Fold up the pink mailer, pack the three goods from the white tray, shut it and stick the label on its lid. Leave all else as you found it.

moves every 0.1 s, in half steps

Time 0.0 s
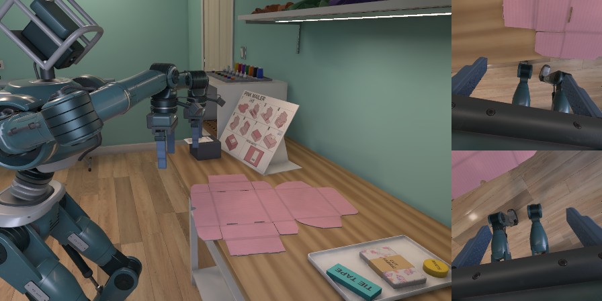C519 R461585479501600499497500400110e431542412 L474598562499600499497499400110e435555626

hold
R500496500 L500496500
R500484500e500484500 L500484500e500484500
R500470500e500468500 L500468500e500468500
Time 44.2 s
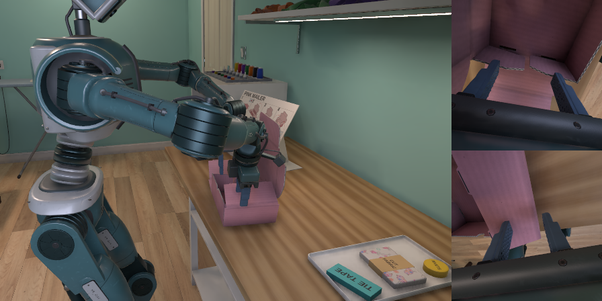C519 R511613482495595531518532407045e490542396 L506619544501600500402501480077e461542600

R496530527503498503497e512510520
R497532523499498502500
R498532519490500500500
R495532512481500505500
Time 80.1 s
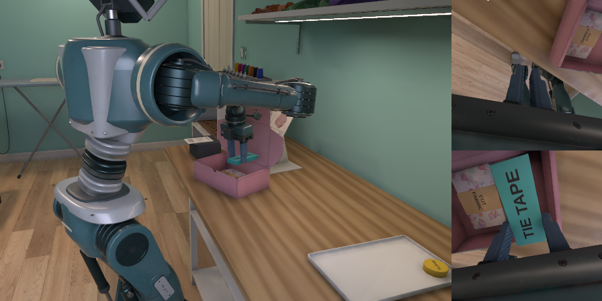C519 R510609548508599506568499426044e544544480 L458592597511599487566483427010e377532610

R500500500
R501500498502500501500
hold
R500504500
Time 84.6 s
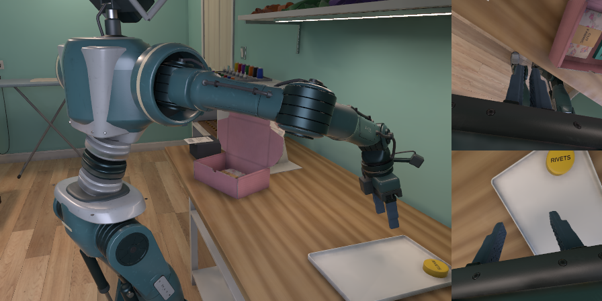C519 R602613450530595501501501400065e533535403 L458592597511599487566483427010e377531610

R575508425498516499500
R556506445500512500500
R531504471
R509502492498502499500
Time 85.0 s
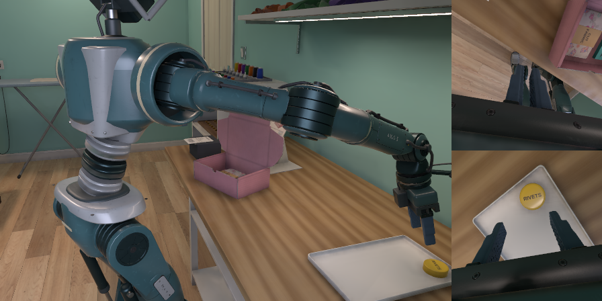C519 R615614438530595498492500400065e535537406 L458592597511599487566483427010e377531610

hold
hold
R518520491500510500500
R534544484500520500500
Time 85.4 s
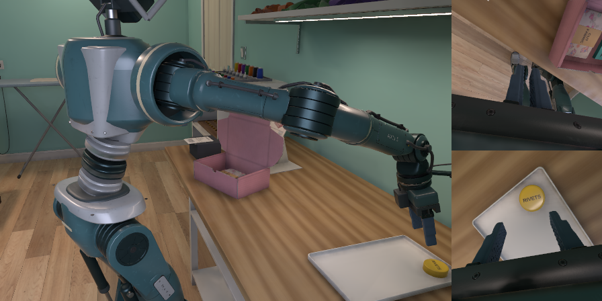C519 R616615437531595496489500401065e536537407 L458592597511599487566483427010e377531610

R541564482500524500500
R537572481500522500500
R523568488
R508556496500504497500
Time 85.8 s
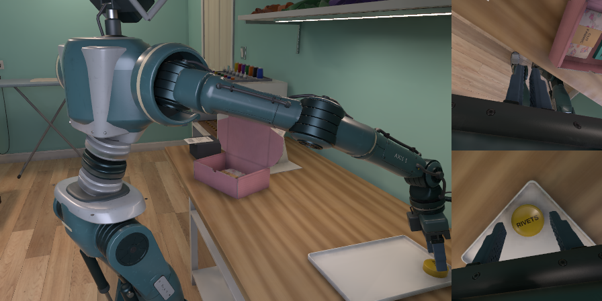C519 R623630433529595492475500403065e542545419 L458592597511599487566483427010e377531610

R501530498
hold
R500500500
R499500502500500500497
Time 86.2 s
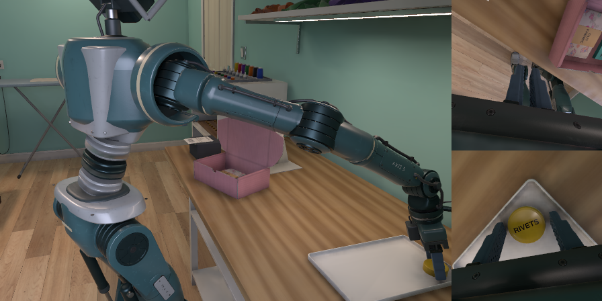C519 R623634433530595492474500403065e542547420 L458592597511599487566483427010e377531610

hold
R500500500500500500497
hold
R500500500500500500497
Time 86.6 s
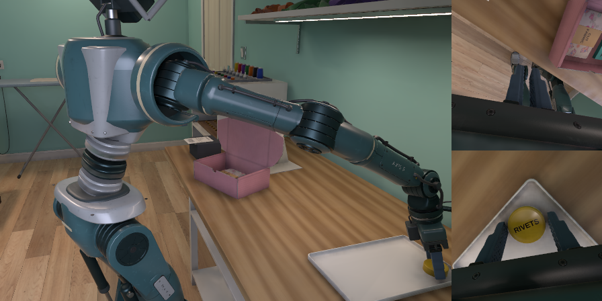C519 R623634433530595492474500403059e542547420 L458592597511599487566483427010e377531610

R500500500
R500500500499500502497
hold
R502500501500500500497
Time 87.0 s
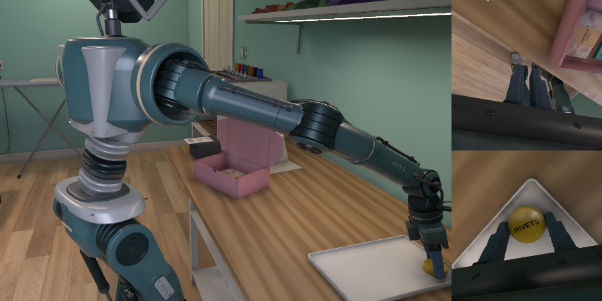C519 R623634433530595492474499403053e542547421 L458592597511599487566483427010e377531610

hold
R500500500500500500497
hold
R500500500500500500497
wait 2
R501468506
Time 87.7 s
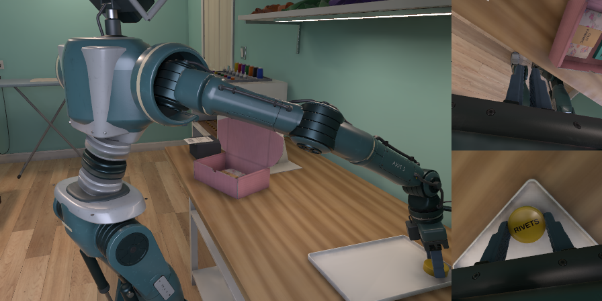C519 R623633433530595492474499403050e542547421 L458592597511599487566483427010e377531610

R501434511
R498402522500498500500
R486388535500496500500
R463398555500490500500
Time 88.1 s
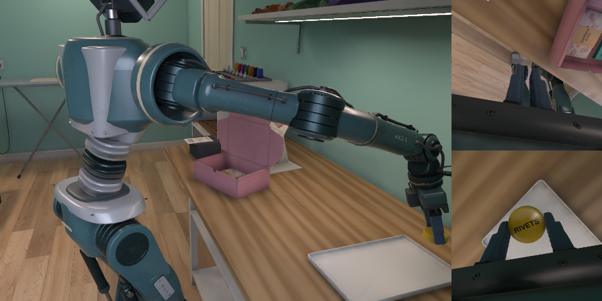C519 R621612440530595492476500403050e540540414 L458592597511599487566483427010e377531610

R436424572500486500500
R415458581500482500500
R403484586502478501500
R399500588500476503500
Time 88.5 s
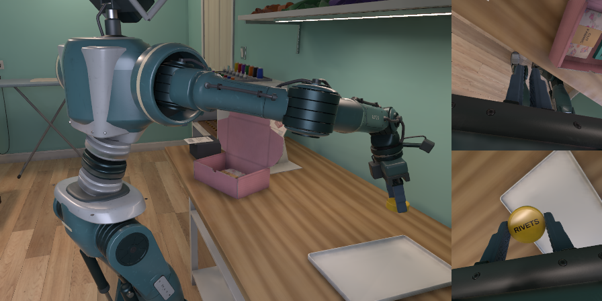C519 R603604457531595497491500400050e535536406 L458592597511599487566483427010e377531610

R396504588500478503500
R395506590502478501500
R396504588500478500500e511500512
R398504589499476502500e519500524
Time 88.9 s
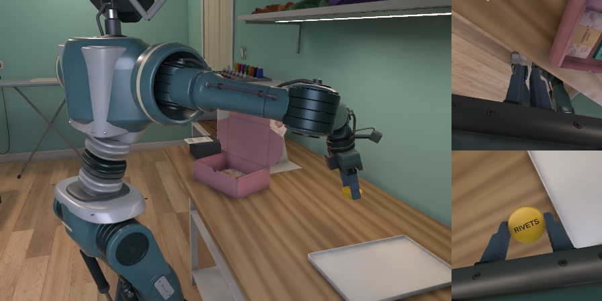C519 R581604476532595502507500400050e536536406 L458591597511599487566483427010e377531610

R398502589500476503500
R399502588502478501500
R399502588500478500500
R399504588500478500500
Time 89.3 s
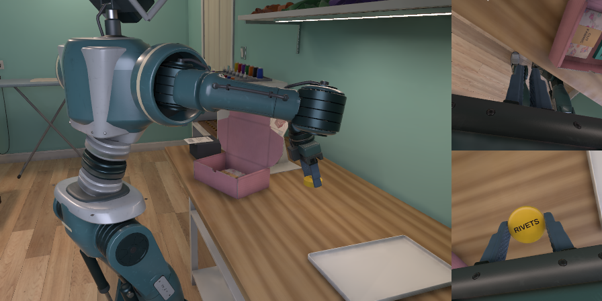C519 R559605495531595507524499403050e541538416 L458592597511599487566483427010e377532610

R402504590500478503500
R404502595500478503500e534514598
R407502597500478500500e529514612
R410504600500478500500e521518619
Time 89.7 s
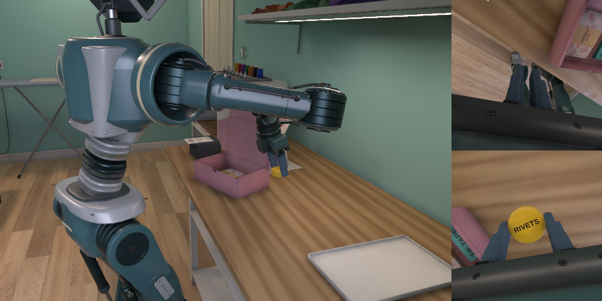C519 R539606515529595512539499408050e548541436 L458592597511599487566483427010e377531610

R413506602500478500500e511520625
R418504606502478501500e499518627
R421504609502480501500e488518625
R421506609500480500500e477516626
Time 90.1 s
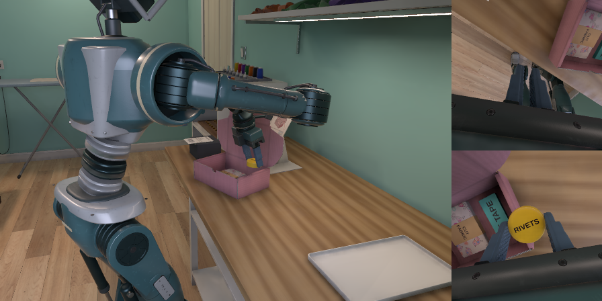C519 R522607538526595516553499415050e548546463 L458591597511599487566483427010e377531610

R421506609500480500500e466510623
R422504607502480501500
R426504602502480501500
R439504584502482501500
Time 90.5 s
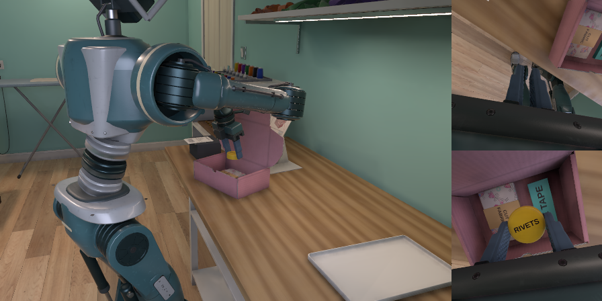C519 R506608560524595519565499424050e540548488 L458592597511599487566483427010e377531610

R453504563502486501500
R476502532
R494500511
R502500501501500498500
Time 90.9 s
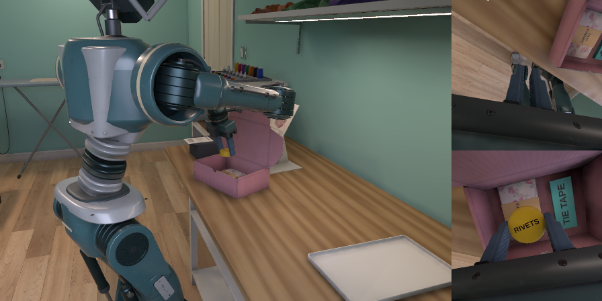C519 R501608566522595520568500426050e534549496 L458592597511599487566483427010e377531610

hold
hold
R501518498
R501540498
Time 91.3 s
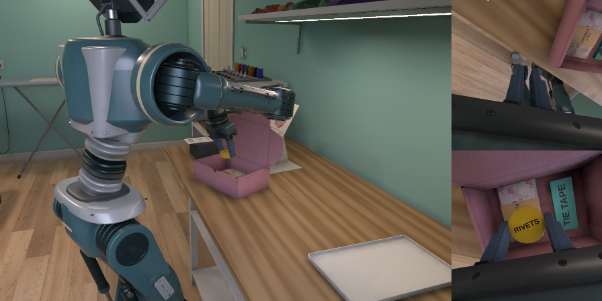C519 R501611566523595521568500426050e534550496 L458592597511599487566483427010e377531610

R503558500e493524499
R503566503e490524502
R505564504
R503552503
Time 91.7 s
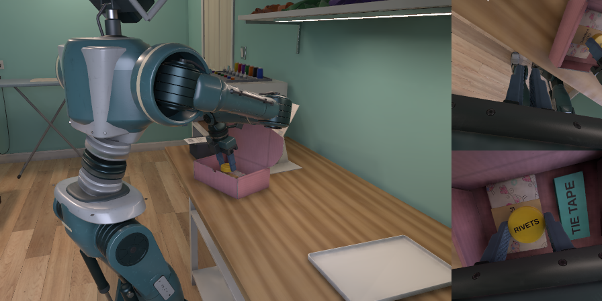C519 R502624567523595521568500426050e532556496 L458592597511599487566483427010e377532610

R502538501
R500528500
R499514502
hold
